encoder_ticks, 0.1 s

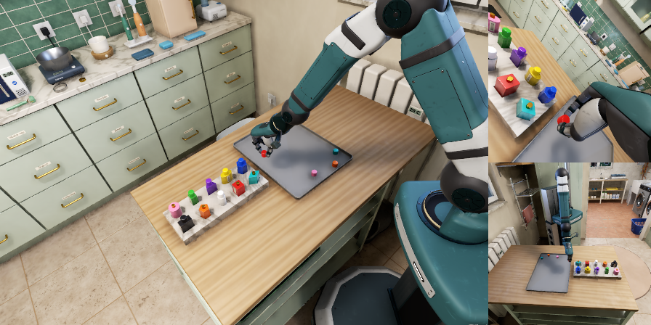R joints 42 31 119 -8 -6, 463 -367 874, -3 -3 -100, 79 -61 0, 6, tips 15 30 124, 16 59 125, 7 44 63. Torso joints 620. Base. Camera 438 335 1550, 9 -69 -72, -100 -4 -9
2524,2399,3403,1959,1984,6,15,30,124,16,59,125,7,44,63,620,0,0,2048

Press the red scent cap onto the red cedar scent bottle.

2446,2406,3400,1952,1990,0,17,41,121,18,48,121,7,45,63,620,0,0,2048
